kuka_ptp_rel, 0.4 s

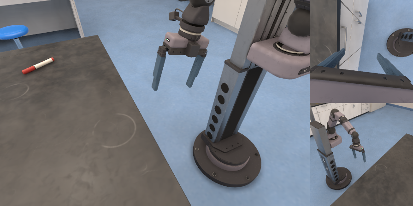R joints 94 28 92 0 46 -94, 27 -513 211, -1 -24 -97, 0 97 -24, 128. Torso joints 685. Camera 449 -766 583, -67 29 -68, 41 91 -2

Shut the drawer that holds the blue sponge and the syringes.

END
